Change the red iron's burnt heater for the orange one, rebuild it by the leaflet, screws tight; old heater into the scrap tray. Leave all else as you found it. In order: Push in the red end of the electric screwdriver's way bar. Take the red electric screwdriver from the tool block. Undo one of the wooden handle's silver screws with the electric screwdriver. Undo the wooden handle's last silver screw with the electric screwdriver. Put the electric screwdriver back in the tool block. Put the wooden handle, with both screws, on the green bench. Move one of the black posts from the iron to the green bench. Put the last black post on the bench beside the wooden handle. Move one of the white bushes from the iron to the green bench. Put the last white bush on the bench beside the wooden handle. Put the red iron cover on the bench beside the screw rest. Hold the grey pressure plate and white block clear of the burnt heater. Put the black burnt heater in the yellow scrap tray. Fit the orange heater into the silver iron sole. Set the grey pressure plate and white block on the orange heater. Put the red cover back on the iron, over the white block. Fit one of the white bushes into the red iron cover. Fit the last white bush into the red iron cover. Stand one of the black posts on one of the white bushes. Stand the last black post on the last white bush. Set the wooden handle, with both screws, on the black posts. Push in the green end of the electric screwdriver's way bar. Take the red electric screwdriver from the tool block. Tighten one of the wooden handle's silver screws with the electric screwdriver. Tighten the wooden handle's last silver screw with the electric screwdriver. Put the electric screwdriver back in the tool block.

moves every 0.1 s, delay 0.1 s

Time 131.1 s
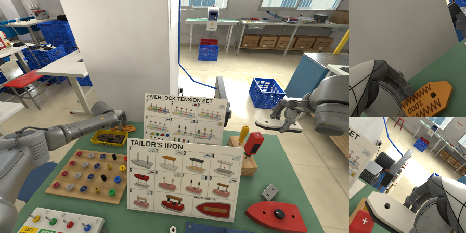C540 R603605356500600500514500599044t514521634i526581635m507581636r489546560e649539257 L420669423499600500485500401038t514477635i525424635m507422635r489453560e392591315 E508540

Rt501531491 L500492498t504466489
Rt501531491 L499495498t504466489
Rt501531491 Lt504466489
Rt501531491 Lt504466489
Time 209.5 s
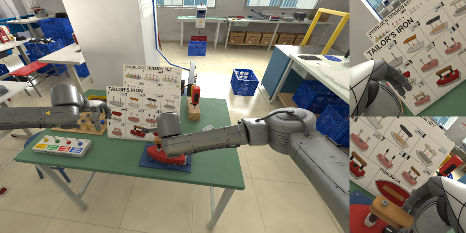C540 R495641368499600501513499599024t515531634i526570635m507571635r489547560e578575318 L419624382500600500486500401061t512488634i526411635m507411635r489456571e361547290 E508540

L525480484
Ri500501500m500501500 L532476481
Rt500500499i500501500m500501500 L536473478
Rt500497500i500503500m500503500 L537472478
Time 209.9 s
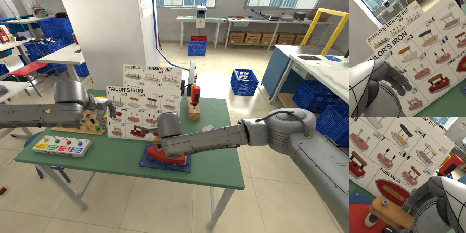C540 R495641368499600501513499599027t515529634i526572635m507573635r489547560e578576318 L431615375500600500486500401061t512488634i526411635m507411635r489456571e362545291 E508540

Rt499493500i500506500m500506500r500498503 L534474479
R500497499t499492500i500507500m500507500r500499505 L530477482e507493511
R500491499t499495500r500499506 L523483486e508494511
R501484498t501503500i500497500m499497500r500498508 L516488491
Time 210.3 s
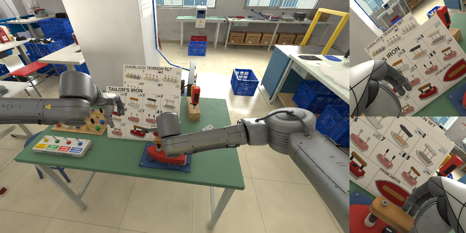C540 R495640368499600501513499599042t514522634i526580635m507580635r489545565e578575318 L444605368500600501486501401061t512488634i526411635m507411635r489456571e364542295 E508540

R501479496t501506500 L508494495
R500479492i500495500m500495500
R498484481t500503500i500495500m500495500
R497487472t500503500i500495500m500495500e501494501
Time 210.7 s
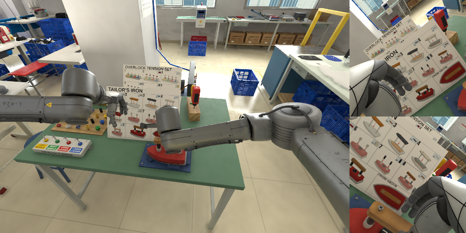C540 R494632364498600501513499599030t515528634i526573635m507574635r489543571e579571319 L445604367500600500486500401061t512488634i526411635m507411635r489456571e365542296 E508540

R496489466i500495500m500495500e500495501
R496490464t500503500i500495500m500495500e498498501
R497492470t500503500i500495500m500495500
R498494479t500503500i500495500m500495500
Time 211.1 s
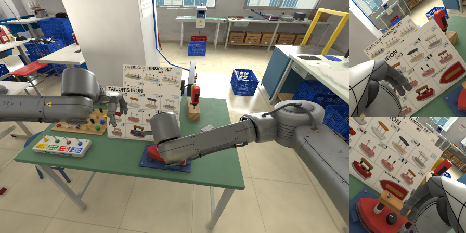C540 R493628352498600502513499599021t515530634i526568635m507568635r489543571e580570319 L445604367500600500485500401061t512488634i526411635m507411635r489456571e365542296 E508540

R499497489t500503500i500495500m500495500
Rt501503500i500495500m500495500
Rt501503500i500494500m500495500
Rt501504501i499494500m500495500
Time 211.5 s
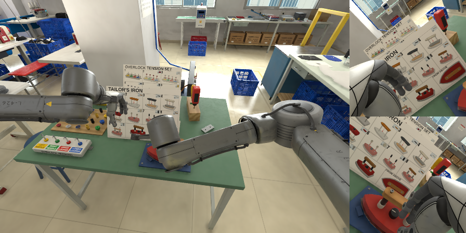C540 R492627348499600501513499599010t516534634i526560636m507560635r489543571e579570319 L445604367500600500486500401061t512488634i526411635m507411635r489456571e365542296 E508540

Ri499494500m500495500
Rt501505500m500496500
Rt501506500 B501500500
Rt501506500 B507498500
